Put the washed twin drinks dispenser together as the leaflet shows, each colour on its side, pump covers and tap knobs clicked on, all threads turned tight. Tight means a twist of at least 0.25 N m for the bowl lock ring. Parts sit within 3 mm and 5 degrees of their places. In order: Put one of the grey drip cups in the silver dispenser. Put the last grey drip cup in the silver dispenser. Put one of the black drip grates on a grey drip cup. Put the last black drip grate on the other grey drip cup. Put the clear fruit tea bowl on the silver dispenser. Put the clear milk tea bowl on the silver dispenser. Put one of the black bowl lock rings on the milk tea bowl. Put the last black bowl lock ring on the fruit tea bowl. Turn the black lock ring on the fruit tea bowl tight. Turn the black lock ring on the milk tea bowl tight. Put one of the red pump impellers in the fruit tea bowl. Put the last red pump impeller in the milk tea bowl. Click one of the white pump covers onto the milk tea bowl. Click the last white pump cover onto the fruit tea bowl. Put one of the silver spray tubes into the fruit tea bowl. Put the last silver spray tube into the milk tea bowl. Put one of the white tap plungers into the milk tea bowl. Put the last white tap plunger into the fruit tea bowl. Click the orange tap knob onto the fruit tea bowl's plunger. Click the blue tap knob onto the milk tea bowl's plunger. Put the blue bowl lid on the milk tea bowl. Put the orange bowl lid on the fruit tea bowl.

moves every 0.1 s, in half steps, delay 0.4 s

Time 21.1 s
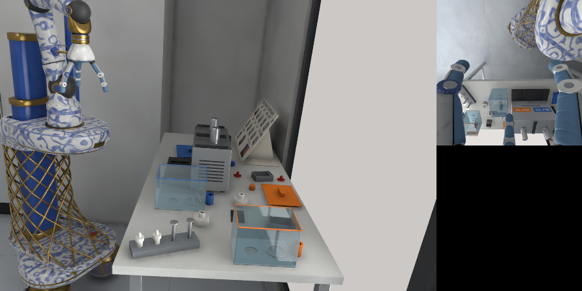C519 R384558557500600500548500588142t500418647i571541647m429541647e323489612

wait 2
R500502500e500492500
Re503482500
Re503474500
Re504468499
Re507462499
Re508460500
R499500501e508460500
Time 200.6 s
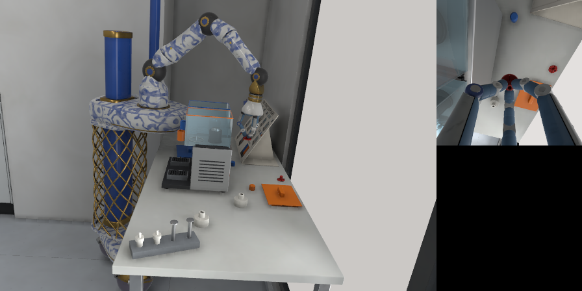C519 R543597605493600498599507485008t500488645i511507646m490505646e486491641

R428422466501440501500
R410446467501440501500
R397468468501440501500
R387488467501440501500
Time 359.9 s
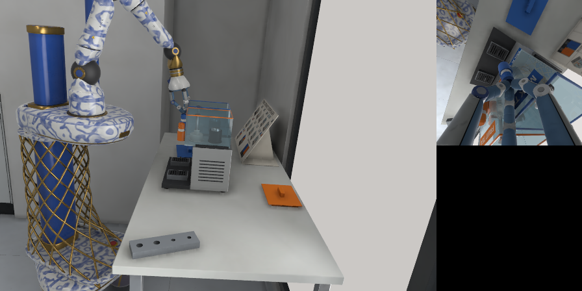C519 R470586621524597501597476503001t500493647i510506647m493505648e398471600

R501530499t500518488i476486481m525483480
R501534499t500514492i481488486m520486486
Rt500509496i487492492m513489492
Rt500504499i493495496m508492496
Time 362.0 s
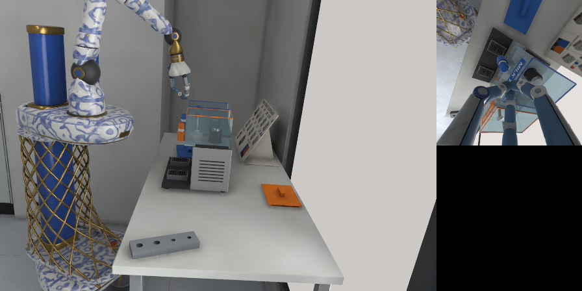C519 R470570621524597501597476503000t500496646i507504647m495505647e387469601

Rt500503498
R501500501t500502498i496498497m504496496
R503498506500496500500t500492501i505503500m495502500
R501494516500490500500t500473502i521513501m477512501
R501490533500478500500t500465501i531519501m466519500
R502486551500466500500t500468499i527516500m470517499
R506490569500452503500m482510498
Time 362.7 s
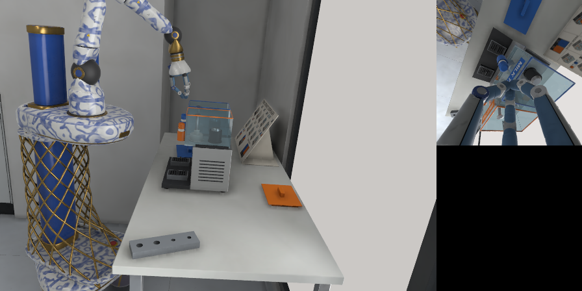C519 R470570622524597501597476503000t500494646i508504647m494505647e388469601

R508496584499442504500
R508514584498438507500
R510534579497438508500m499500500
R512560570494440508500t500501500m500499500
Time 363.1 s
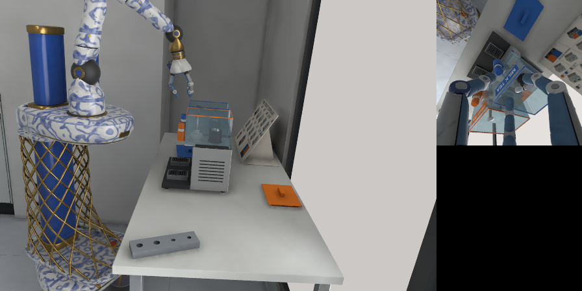C519 R470567630523597506594477523070t500457647i537522648m463522648e390469601

R513580562493440507500
R512598553493442507500
R511608545491446506500
R511616543490448504500
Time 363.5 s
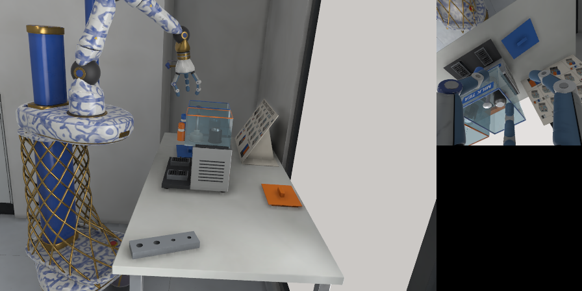C519 R472572648513599511575483564079t500452647i541524647m459524647e406475602

R512618538491448503500
R512616536493448501500
R512610533494452500500
R509600530494458500500
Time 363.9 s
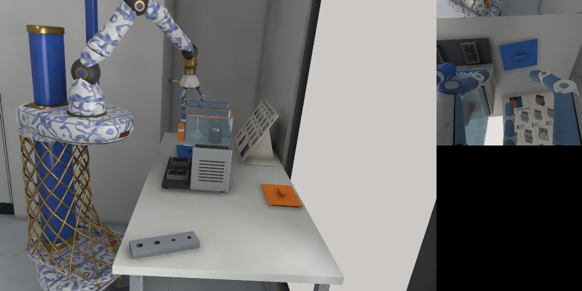C519 R474594660503600508542492590079t500453647i541524647m459524647e427489608

R508584526496464499500
R507564519497472497500
R505542511500482497500
R503522506501490499500
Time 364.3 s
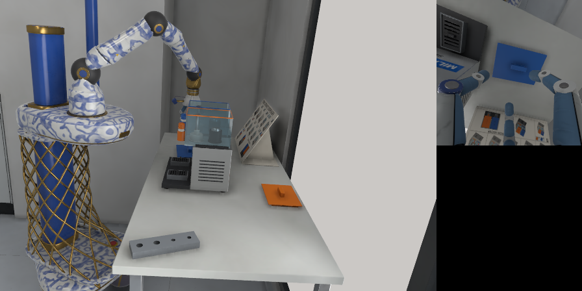C519 R477619667499600502507498600079t500453647i541524647m459524647e441506617

R501510501501496499500
hold
hold
hold
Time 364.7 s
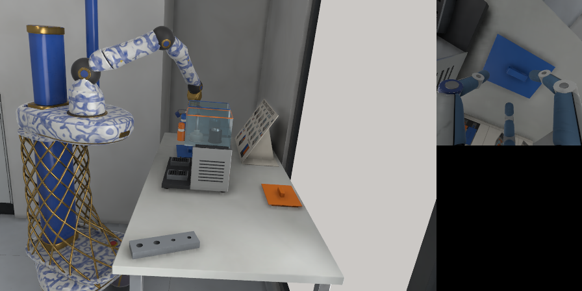C519 R478631671499600500488500599079t500453647i541524647m459524647e445515621

hold
hold
R497510500t500506500i495497500m505497500
R496524501t500511500i490494500m510494500
R496546504t500512500i490494500m510494500
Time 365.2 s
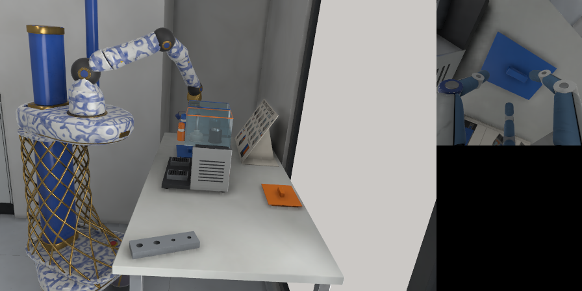C519 R479632671500600501487499599079t500453647i541524647m459524647e445515621

R494562506499500499500t500513500i489493500m511494500
R496562504t500513500i489493500m511494500
R497550503t500513500i489493500m511494500
R499532499t500513500i488493500m511494500
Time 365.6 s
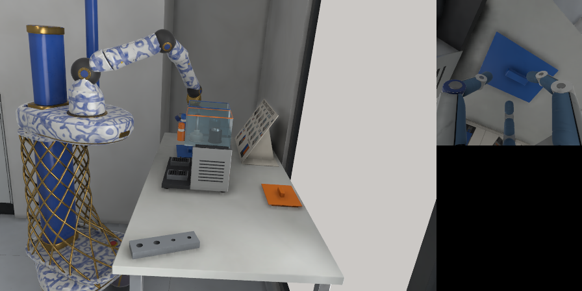C519 R478638672500600501487499599060t500463647i533519647m466519647e446518623

R499516499500500500500t500511499i488493499m511493499
R500506500t500506499i494497499m507496499
Rt500500499i495497500m505497500
Rt500503498i495497497m504498498
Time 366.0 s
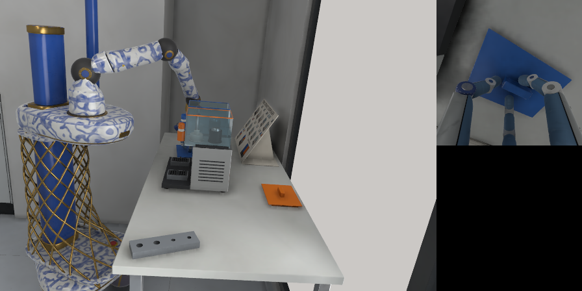C519 R477649672500600500487500599030t500479647i520512647m479512647e448526626

Rt500510496i487493493m511494494
Rt500515493i481490488m518491489
Rt500515493i481490488m519490489
hold
hold
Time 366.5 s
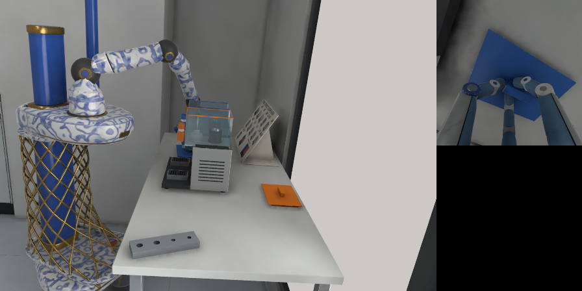C519 R477649672500600500487500599017t500484646i514508647m484508647e448527627

R500496500
R500492500
R499482501500502500500
R497470503500504500500
R493448504500512500500
R489428505500524500500
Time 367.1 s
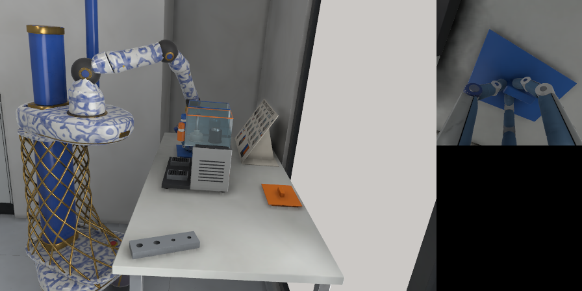C519 R477649672500600500487500599015t500487645i514507646m485508646e448526626

R481410512500538500500
R476400518500548500500e463430497
R471396519499556501500
R471398519499562501500
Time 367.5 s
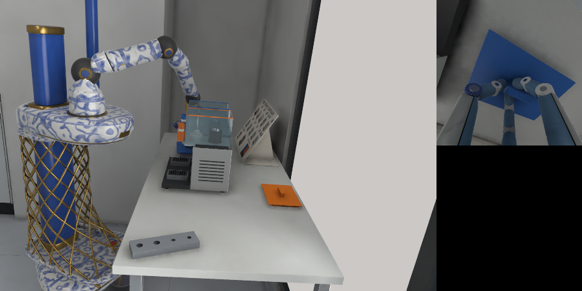C519 R476641673500600500494500600014t500487645i514507646m485508646e445518626

R468398522499564501500
R468400522499562501500
R470402521499562501500
R470402524500564500500t500511495i481491489m519490489
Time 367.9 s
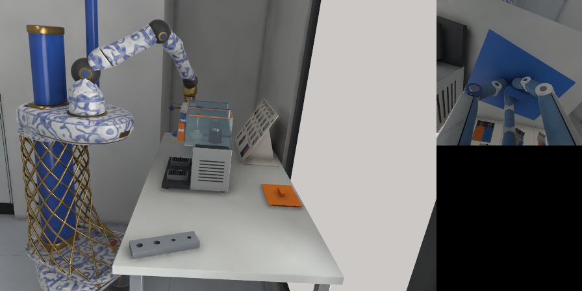C519 R471619677500600500531500595014t500487645i514507646m485508646e435502626

R468404522501564501500
R470404521500562503500
R470404521499562501500
R471408522500560500500
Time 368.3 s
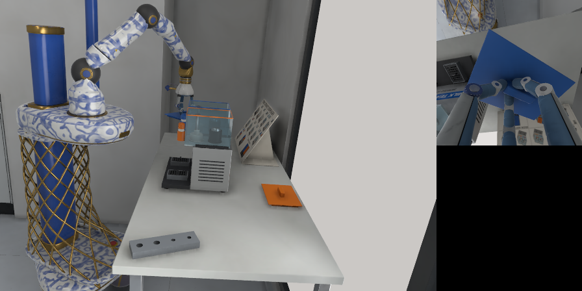C519 R464598681500600499571500570014t500487645i514507646m485508646e422490626

R474422519500552500500
R480436514500542500500
R489460508499526501500
R493478504499514501500t500511494i480492489m520491488
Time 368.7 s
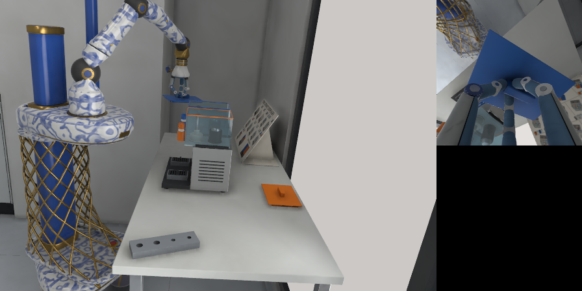C519 R457577686499600500595501530014t500487646i513507646m485508646e411482626

R497492503
R500496500
hold
hold
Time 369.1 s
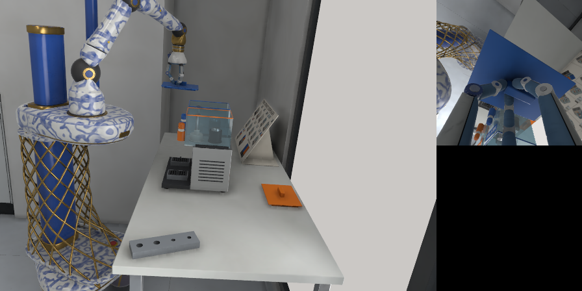C519 R453565689499600500600501504014t500487646i513507646m485508646e407480626

R500500500
B504497500
B511493500
B519487500
B526482500
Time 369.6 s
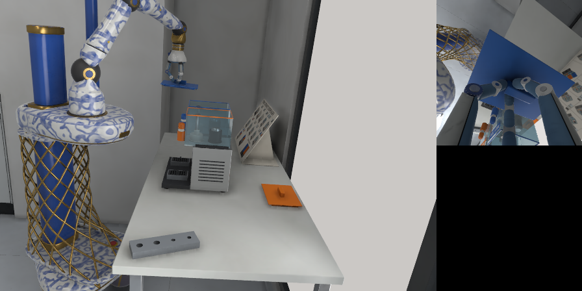C519 R453564689499600500600501503014t500487645i513508646m485509646e407480626

B532478500
B537475500
B541471500
B544469501
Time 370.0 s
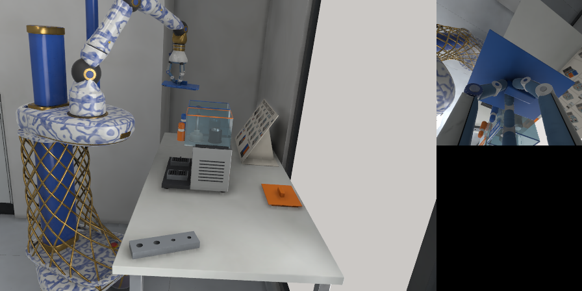C519 R456565683499600500600501503014t500487645i513508646m485509646e411480618

B546469501
B546469500
B544469500
B541471500
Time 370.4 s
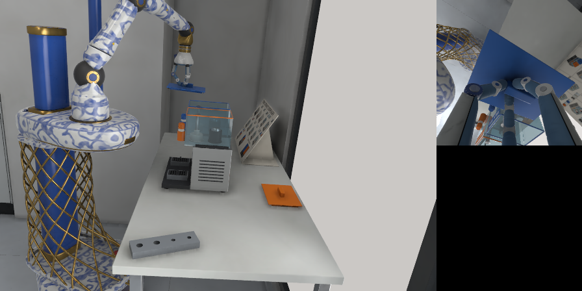C519 R465565665499600500600501503014t500487645i513508646m485509646e421480599

B538474500
B532478500
Rt500510495i479493488m521491487 B526482500
B519487500
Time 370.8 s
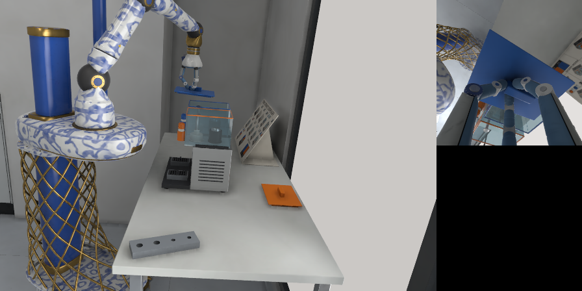C519 R476565644499600500600501503014t500487645i513508646m485509646e432480578

B512492500
B506497500
B507501500
B516502500
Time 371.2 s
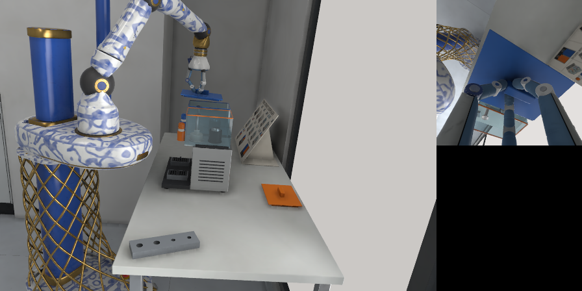C519 R483564629499600500600501503014t500487645i513508646m485509646e438480566

B526503500
B534504500
B538505500
B539505500
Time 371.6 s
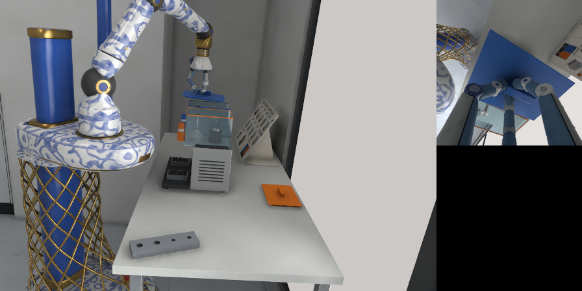C519 R486564627499600500600501503014t500487645i513508646m485509646e442480563

B536504499
B529503499
B520503500
Rm522492487 B510502501
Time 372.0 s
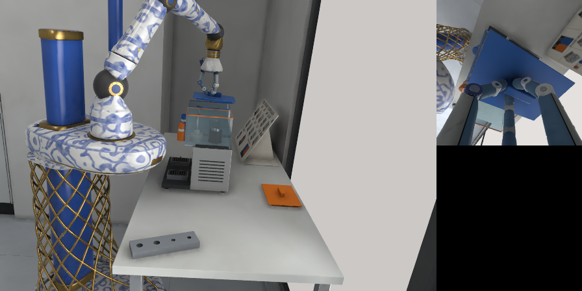C519 R500565622499600500600501503014t500487645i513508646m485509646e457480558

hold
hold
hold
hold
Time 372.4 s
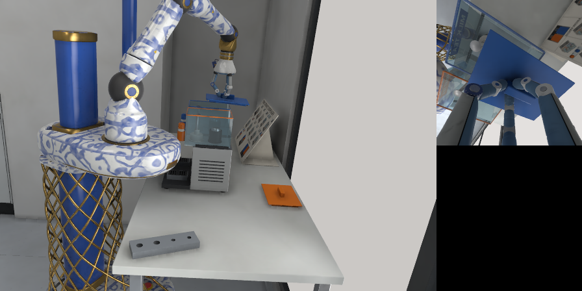C519 R511565617499600500600501503014t500487645i513508646m485509646e466480554

hold
hold
R500494500
R500490503
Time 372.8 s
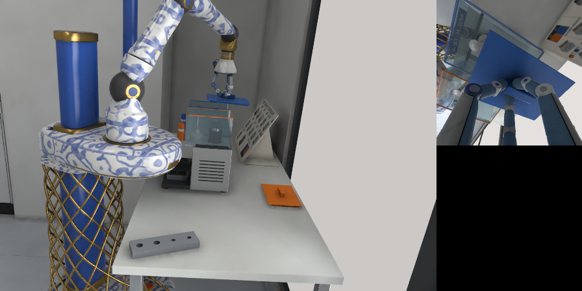C519 R511565617499600500600501503014t500488645i513508646m485509646e466480555

R499482504
R500478506501500499500t500509496
R501480504
R500488503
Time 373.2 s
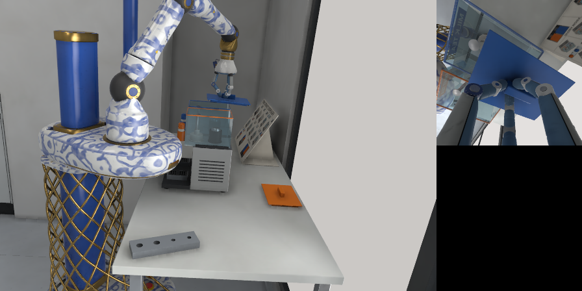C519 R511564617499600500600501503014t500488645i513508646m485509646e466480555

hold
R500498500
hold
hold
